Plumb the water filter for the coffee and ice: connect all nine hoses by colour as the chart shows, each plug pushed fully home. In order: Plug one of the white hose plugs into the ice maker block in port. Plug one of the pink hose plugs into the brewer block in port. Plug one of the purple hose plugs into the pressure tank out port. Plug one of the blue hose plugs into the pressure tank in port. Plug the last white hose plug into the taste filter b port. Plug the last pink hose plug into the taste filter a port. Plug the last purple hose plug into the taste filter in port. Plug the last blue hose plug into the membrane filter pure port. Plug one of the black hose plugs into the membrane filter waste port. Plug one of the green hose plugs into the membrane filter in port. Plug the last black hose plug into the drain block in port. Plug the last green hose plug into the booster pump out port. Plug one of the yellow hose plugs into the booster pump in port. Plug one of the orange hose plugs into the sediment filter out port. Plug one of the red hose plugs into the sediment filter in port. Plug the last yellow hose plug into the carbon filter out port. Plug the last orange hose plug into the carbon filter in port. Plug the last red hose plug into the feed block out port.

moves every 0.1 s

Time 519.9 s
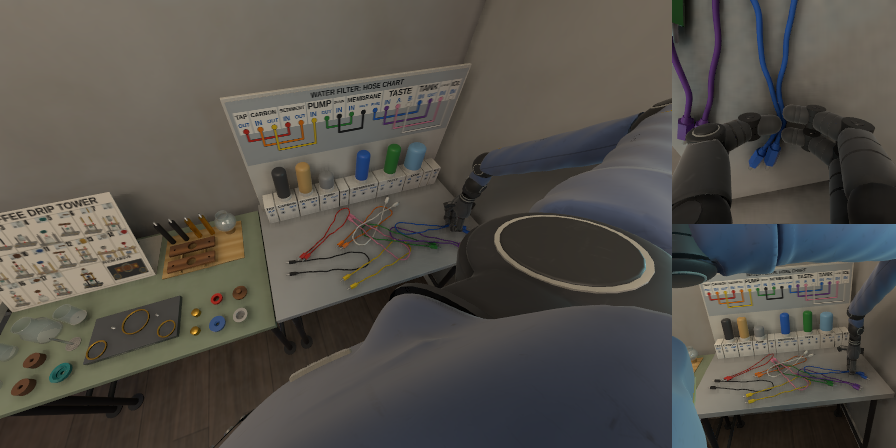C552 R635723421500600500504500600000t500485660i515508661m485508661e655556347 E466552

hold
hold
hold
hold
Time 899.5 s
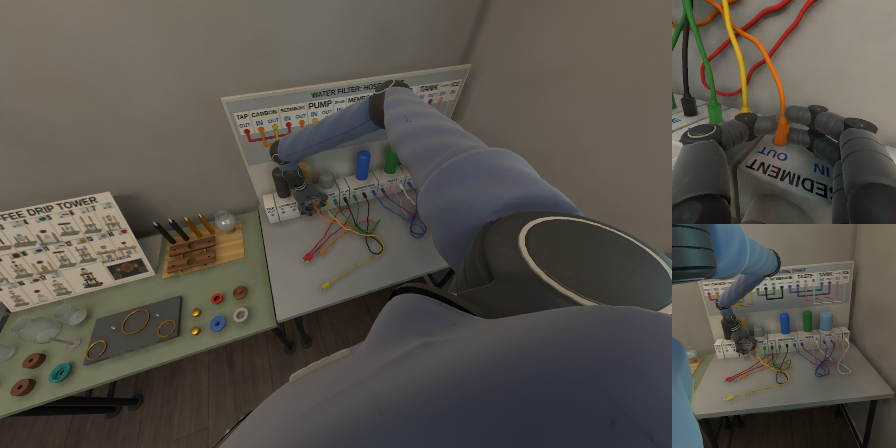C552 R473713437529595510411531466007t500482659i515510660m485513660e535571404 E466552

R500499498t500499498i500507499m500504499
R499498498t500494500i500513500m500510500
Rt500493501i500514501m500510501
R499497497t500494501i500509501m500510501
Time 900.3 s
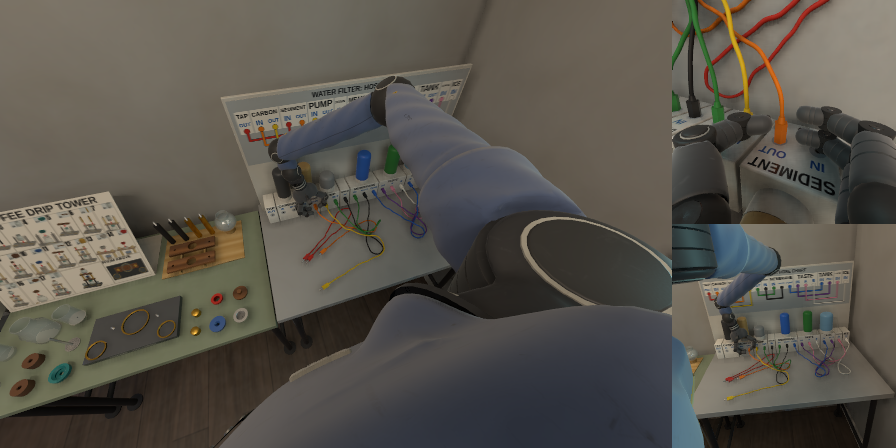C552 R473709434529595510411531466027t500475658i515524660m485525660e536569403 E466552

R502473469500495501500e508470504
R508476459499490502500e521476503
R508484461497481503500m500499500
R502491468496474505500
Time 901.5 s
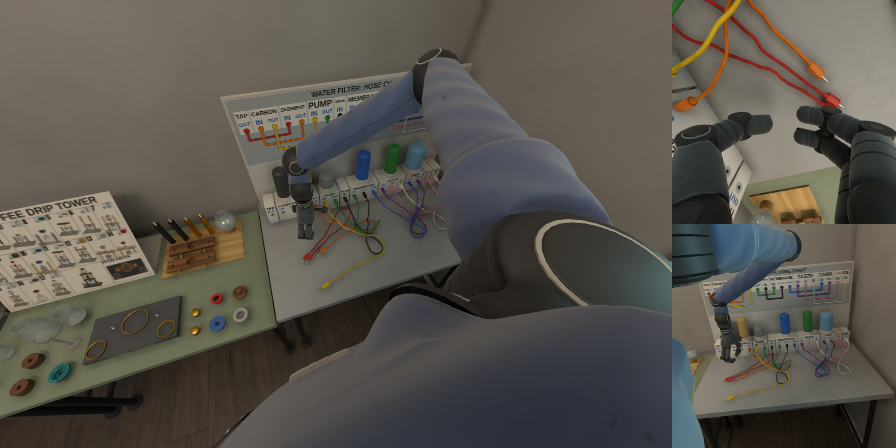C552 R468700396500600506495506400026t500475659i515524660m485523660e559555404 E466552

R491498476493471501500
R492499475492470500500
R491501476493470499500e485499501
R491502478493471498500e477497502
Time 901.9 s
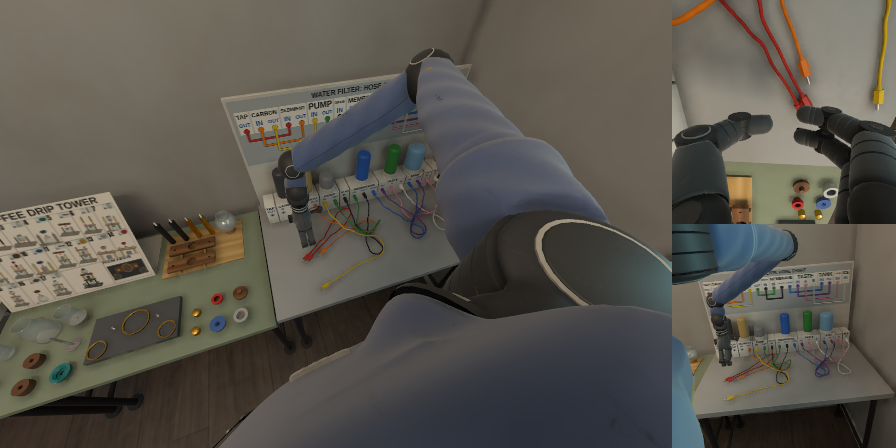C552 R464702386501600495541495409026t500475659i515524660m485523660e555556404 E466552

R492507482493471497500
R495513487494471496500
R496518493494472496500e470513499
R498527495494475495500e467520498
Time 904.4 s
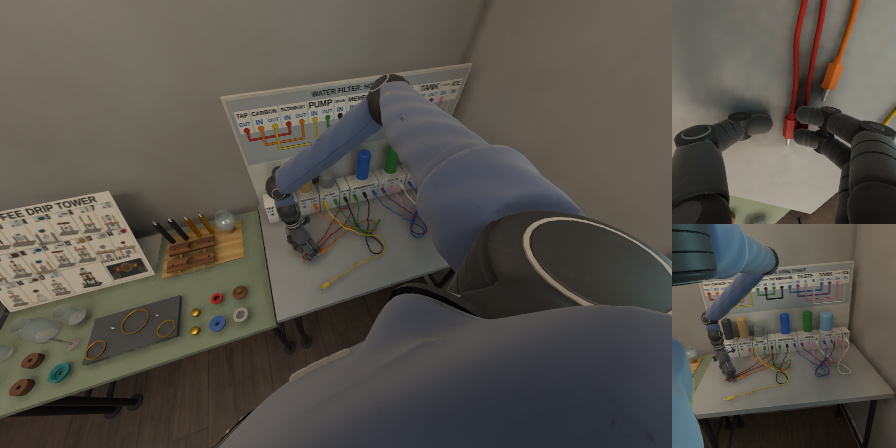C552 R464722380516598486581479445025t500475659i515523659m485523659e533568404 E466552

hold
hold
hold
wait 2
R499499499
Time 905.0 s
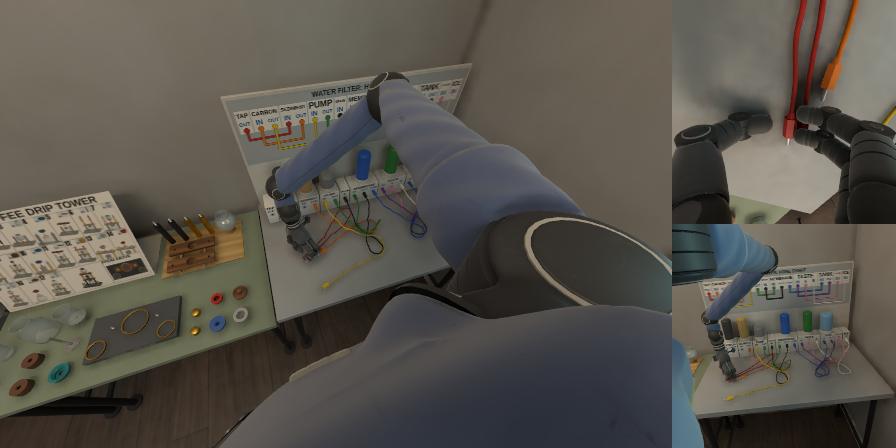C552 R464722380516598486581479445026t500475659i515523660m485523660e533567404 E466552

R498500500500501500500
R497500500500502500500
R496500501500502500500
R496500502501502500500
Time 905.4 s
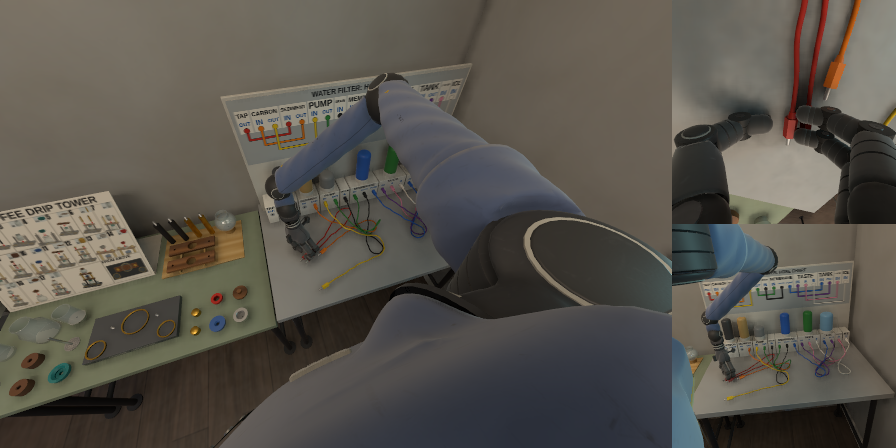C552 R463723381516598485579479443026t500475659i515523660m485523660e532568403 E466552

R496500502501503500500
R495499503500504500500
R493498504500505500500
R492498505500506500500
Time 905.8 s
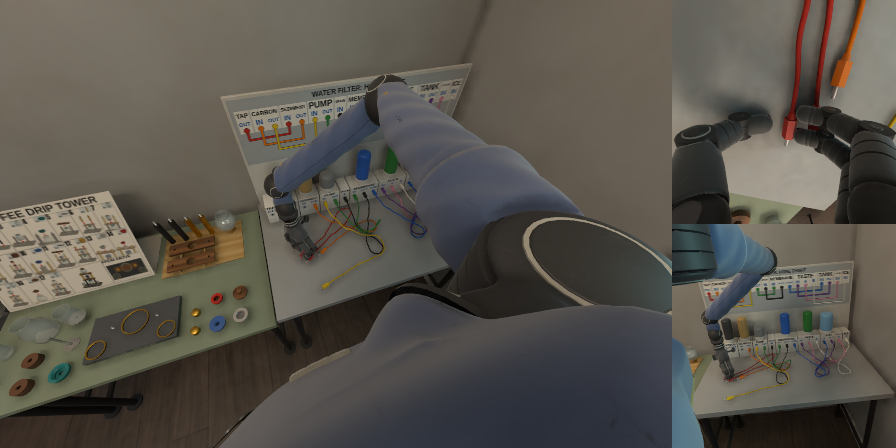C552 R460723383515598485576479438026t500475659i515523660m485523660e532569403 E466552

R492499506500506500500
R492499506500506500500
R492499506501505500500
R493498506501506500500
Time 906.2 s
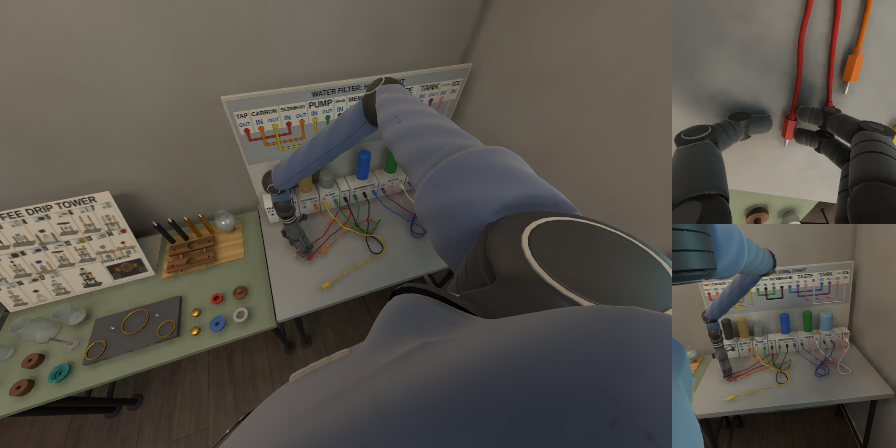C552 R457723386514598483570479432026t500475659i515523660m485523660e530570403 E466552

R494498505500506500500
R496499503
hold
hold
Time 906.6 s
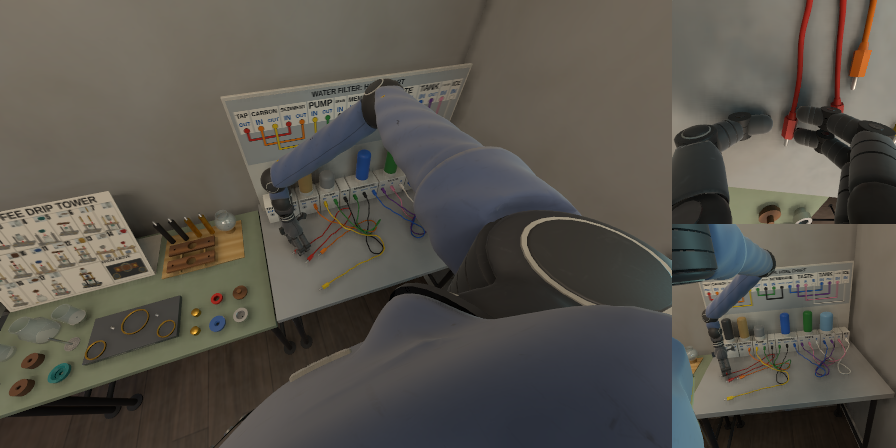C552 R455723388513598483566479428026t500475659i515523660m485523660e530571403 E466552

hold
hold
hold
hold
hold
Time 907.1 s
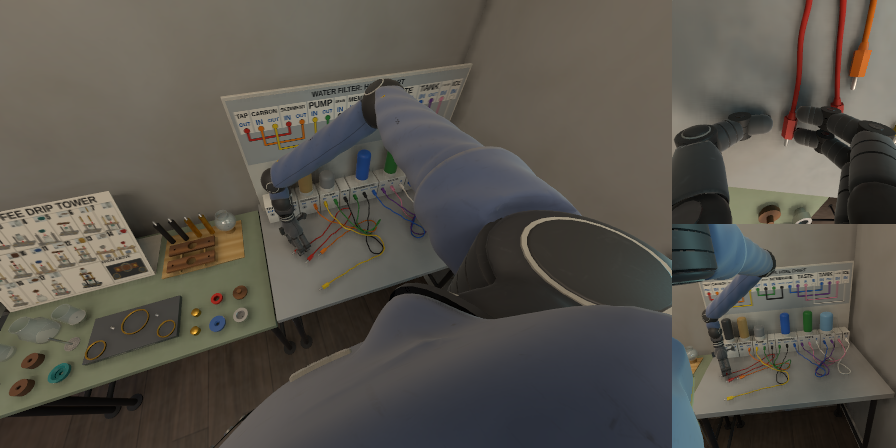C552 R455723388513598483566479428026t500475659i515523660m485523660e530571403 E466552

R502498498503499503500
R504498496507496507500
R505498496509495509500
R505497495510495510500
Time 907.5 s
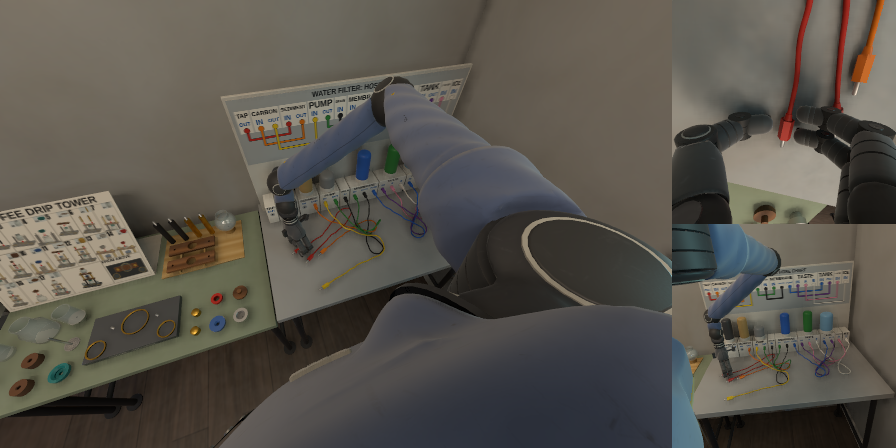C552 R456723387507599490570488430026t500475659i515523660m485523660e538569403 E466552

R503499496508496508500
R501502498504498504500
R500504499
R499504499
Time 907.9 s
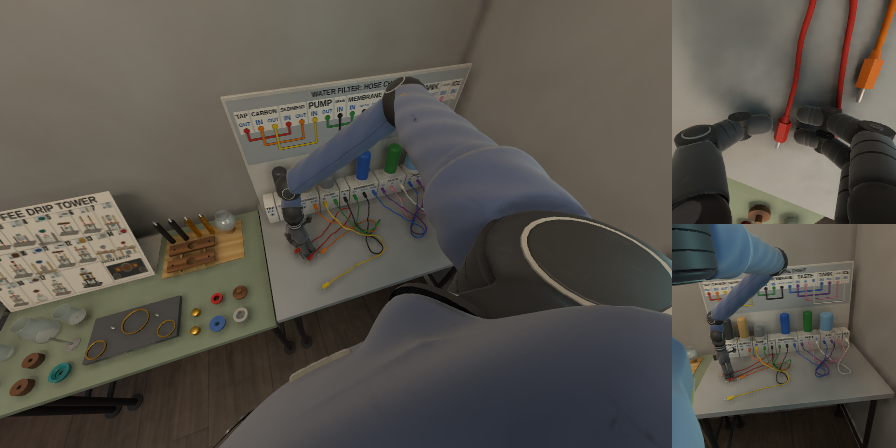C552 R457724387498600499574501433026t500475659i515523660m485523660e543570404 E466552

R499504499
R500498499
hold
hold
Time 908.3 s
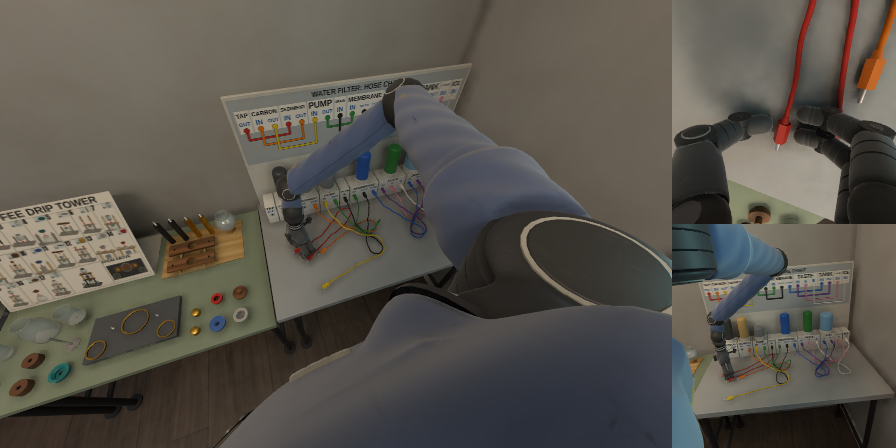C552 R457724387498600499574501433026t500475659i515523660m485523660e544570404 E466552

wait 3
Rt500502500i500498500m500498500
Rt500505500i500495500m500495500
Ri500495500m500495500
Rt500504500i500495500m500495500
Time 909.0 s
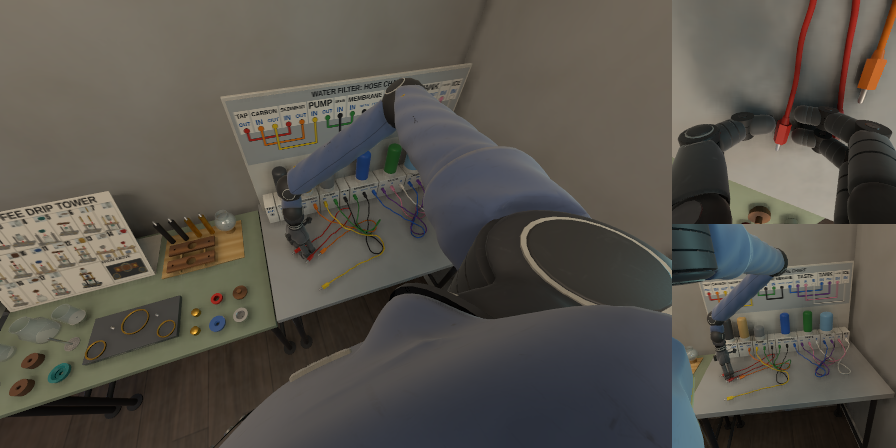C552 R457724387498600499574501432018t500479659i515520660m485520660e544570403 E466552

Rt500503500i500495500m500495500
Rt500503500i500495500m500495500
Rt500503500i500495500m500495500
R500499499t500499500i500495500m500500499
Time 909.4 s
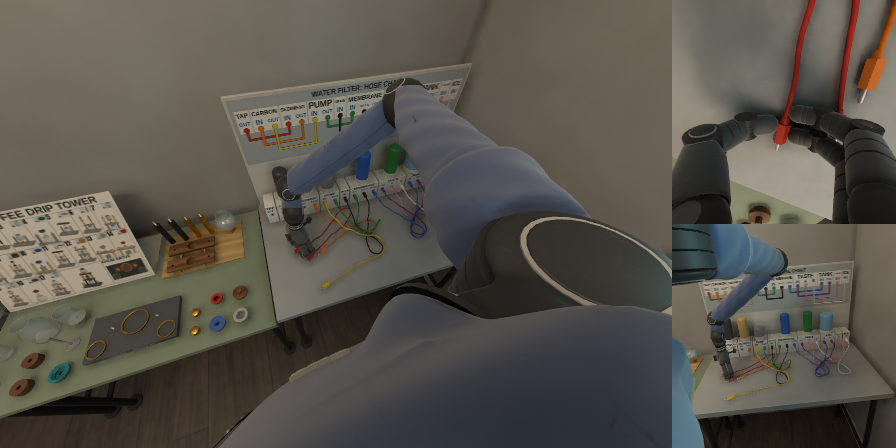C552 R457724387498600499574501432011t500481659i515515660m485515660e544570403 E466552

R500501499i500494499m500501499
R500502499i500494499
Ri500495500
Ri500495500
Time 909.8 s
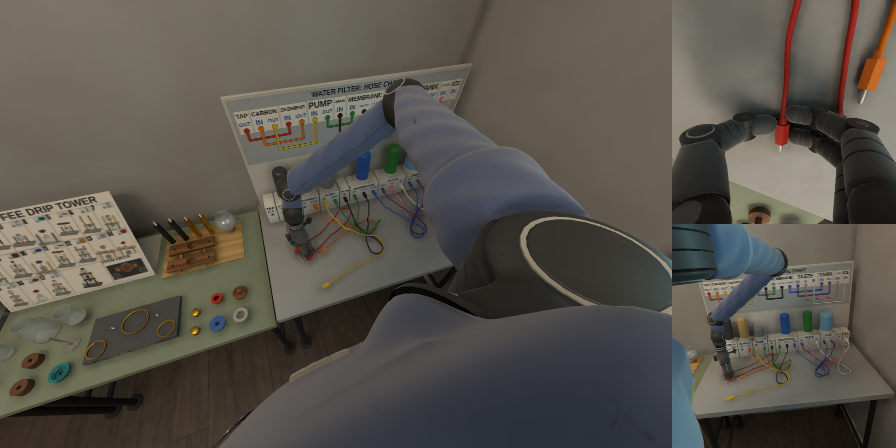C552 R457725387498600499574501432011t500480659i515510660m485516660e543571404 E466552

Ri500495500
Rt500505498i500498499m500498499
Rt500510495i500494496m500493497
Rt500515492i500490494m500489495
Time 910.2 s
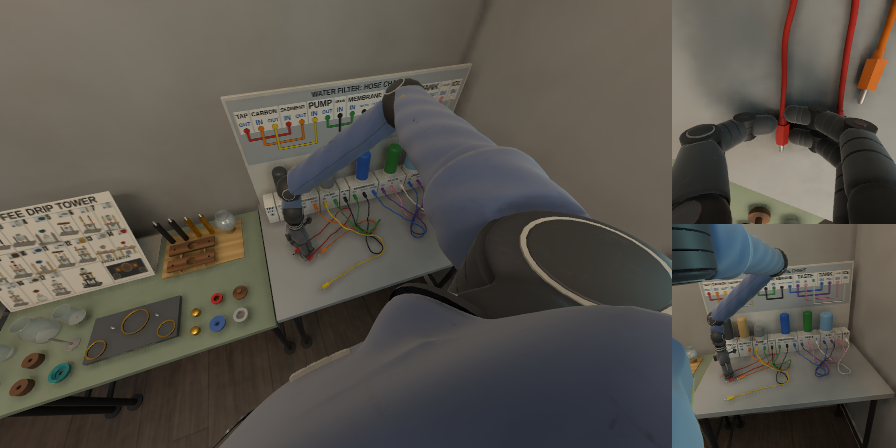C552 R457725387498600499574501432009t500481658i515510659m485516659e543571404 E466552

R500501499t500515492i500489494m500489495
hold
hold
R498486499500503500500i500489495m500489495
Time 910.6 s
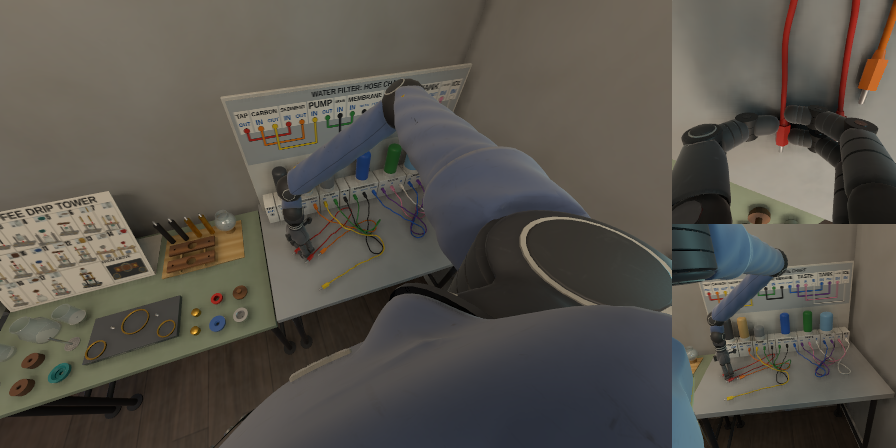C552 R457725387498600499574501432007t500483658i515509659m485515659e543571404 E466552

R497472499501507501500
R496467499502517501500t500512494m500490496
R497470499502526502500t500511494i500490495m500491496
R497474502503530502500t500513493i500489494m500490495e509494500
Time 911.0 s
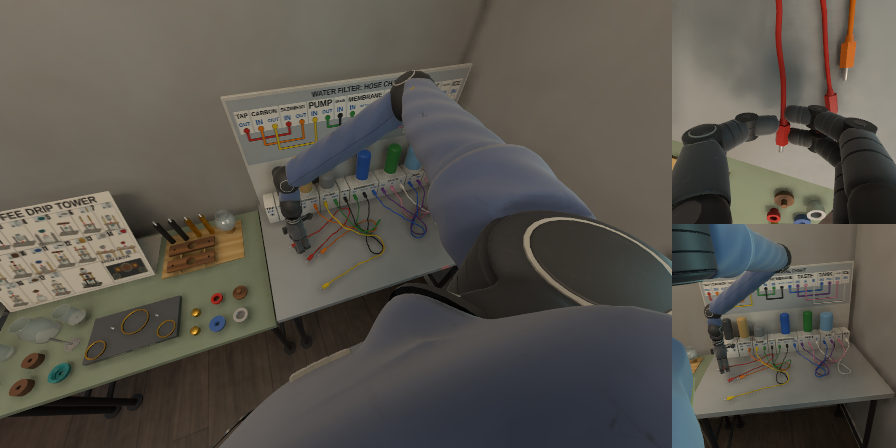C552 R456713387496600502555504416007t500483658i515509660m485515660e549566404 E466552

R497477504503532501500t500514492i500488494m500488495e505493501
R498480507503532501500
R500483510503531500500
R502485513504531500500m500488494
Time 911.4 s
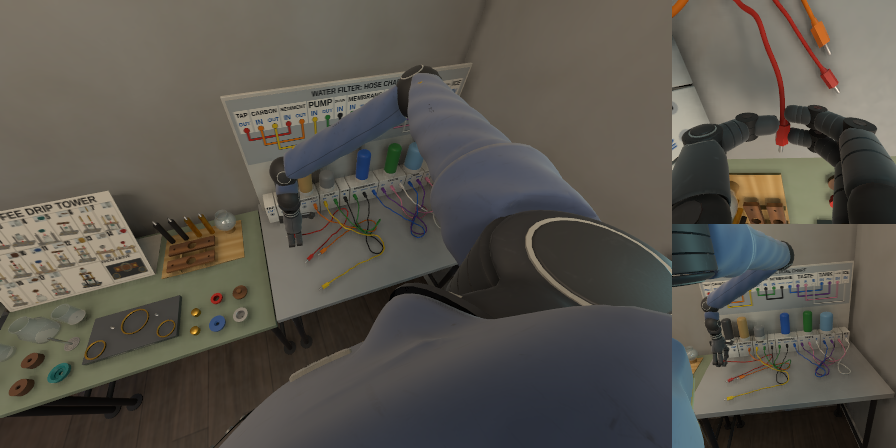C552 R455704391496600509508509401006t500483658i515509660m485515660e551564404 E466552

R504487515504531499500e496499500
R507490516504532499500e495499500
R508492517504532499500e495500500
R510495516503531498500
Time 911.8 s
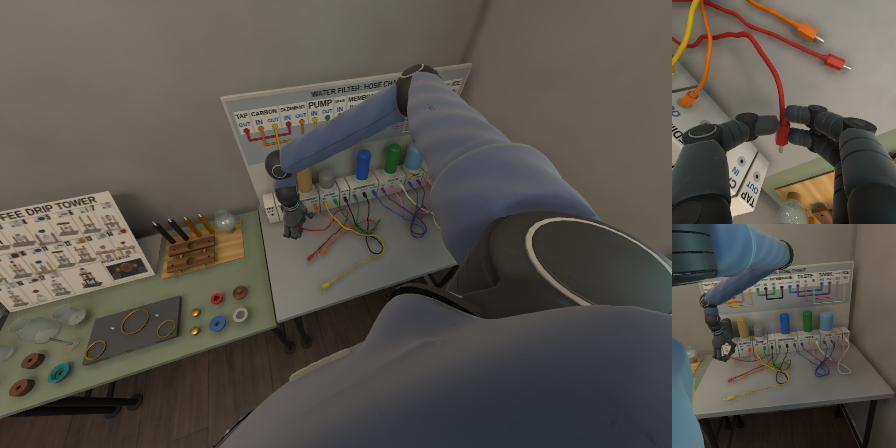C552 R458700399503599514460514409006t500483658i515509660m485515660e550563404 E466552

R511497516503531497500
R512500516503532497500e491503500
R512503515503531497500e483492501
R510505516503531496500e481494501
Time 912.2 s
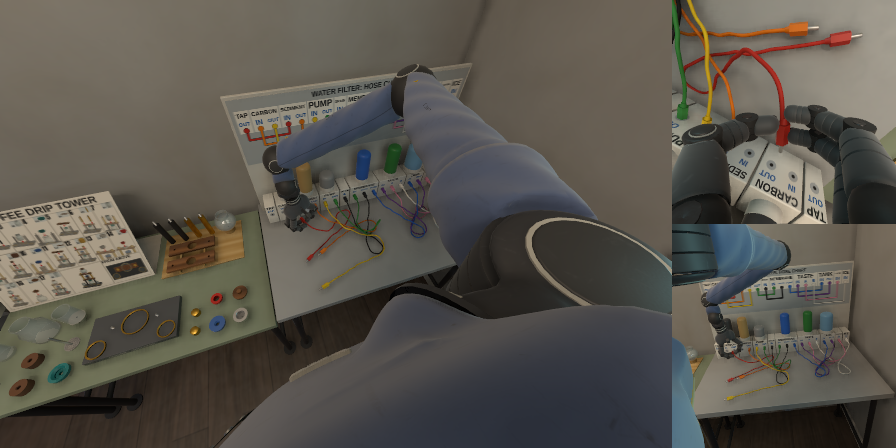C552 R464701406514598514423519439006t500483658i515509660m485515660e546563404 E466552

R506508519503530496500e476499500
R502517528503522494500e464502499
R496521536503512493500e459508497
R493519531502505495500
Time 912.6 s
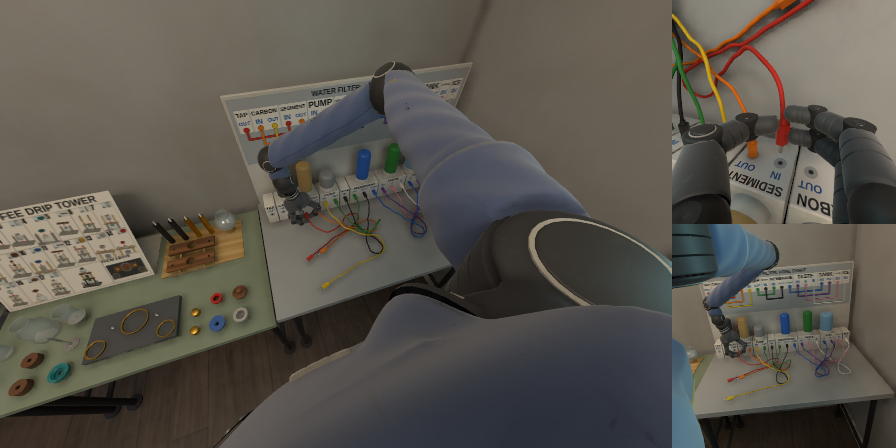C552 R465707419526596511409528469006t500483658i515509660m485515660e532563404 E466552

R494513522
R497506510501500499500
R500500501
Rt500513493m500489495
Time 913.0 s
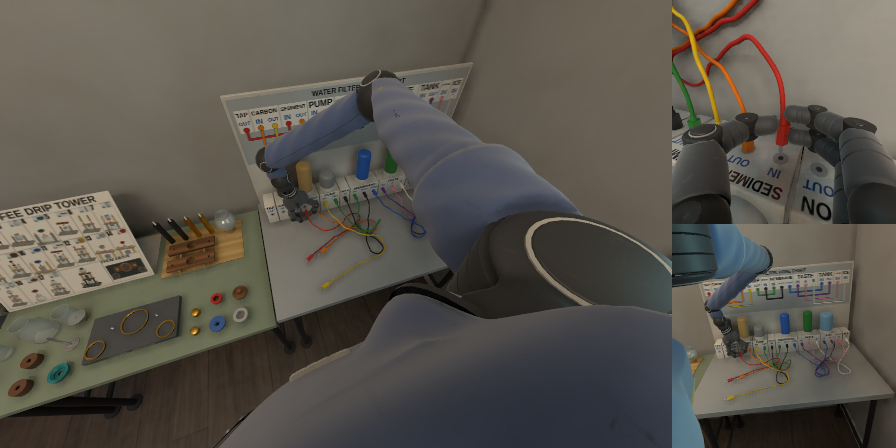C552 R464712425529595511409531471006t500483658i515509660m485515660e527566403 E466552

Rt500511495i500491495m500492496
hold
hold
R499499499m500491496
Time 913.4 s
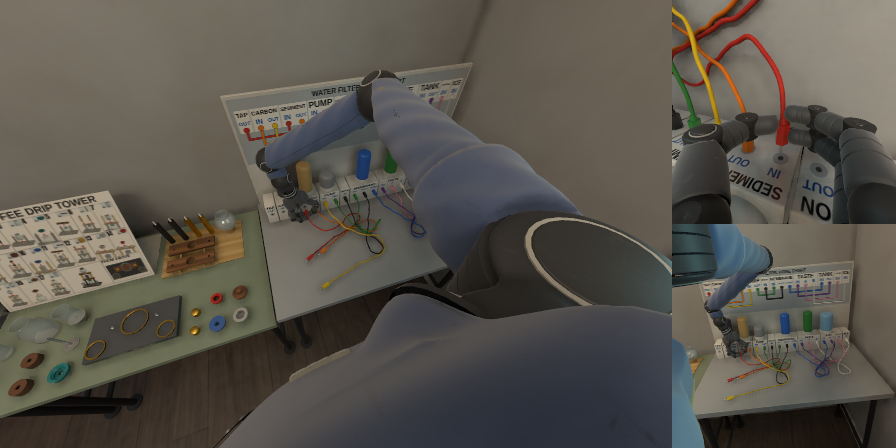C552 R464712425528595512409531471007t500483659i515509660m485515660e527566403 E466552

hold
hold
hold
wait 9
R499498501500499500500
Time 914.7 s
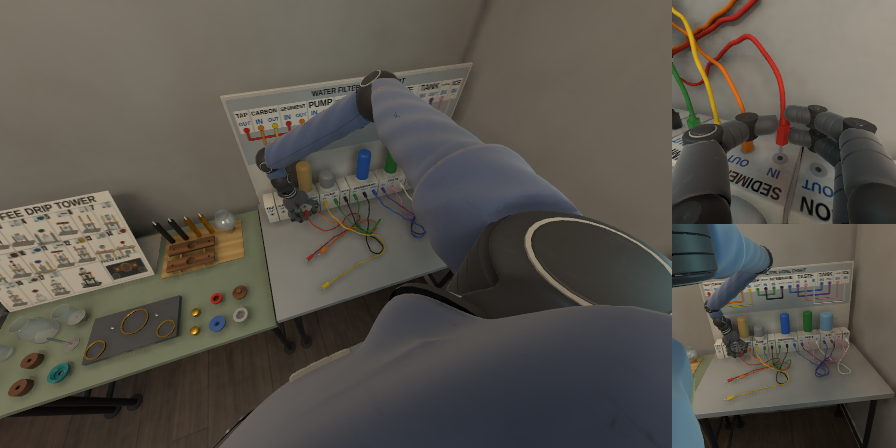C552 R463712425528595512409531471007t500483659i515509660m485515660e527566403 E466552

R499498503500498500500
R499497504
R498498504499499499500
R498498504
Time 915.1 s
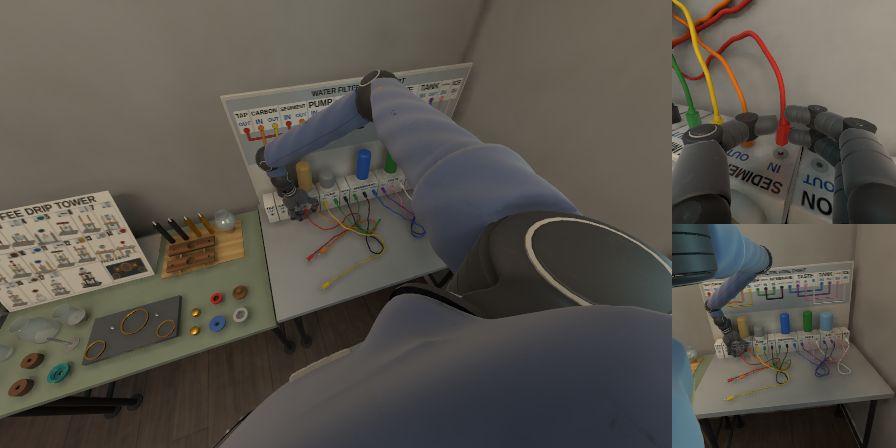C552 R463712428529595512410531468007t500483659i515509660m485515660e526566403 E466552

R498498504500500500500
R499498504
R499498504
R498498505t500512493i500490494
